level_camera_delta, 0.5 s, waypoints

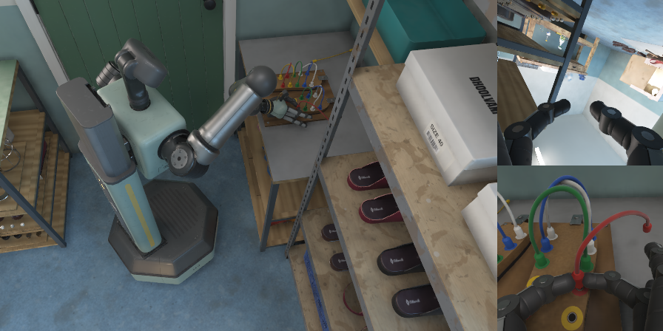R 266 1258 1106, 88 35 31, 34 -1 -94, 6, tips 0 -14 130, 23 78 145, 0 10 131, -23 84 143. L -618 1683 1027, -70 7 -71, 70 30 -65, 21, tips 0 20 145, 23 -101 130, 0 -19 147, -23 -102 129. Base. Camera 2089, 4 84 54, 100 -4 0

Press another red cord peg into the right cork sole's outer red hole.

R501504499500500500494t500524480i500499500m500465463r500505497 L500500500500500500499t500500500i500498499m500501500r500500500 B500500500
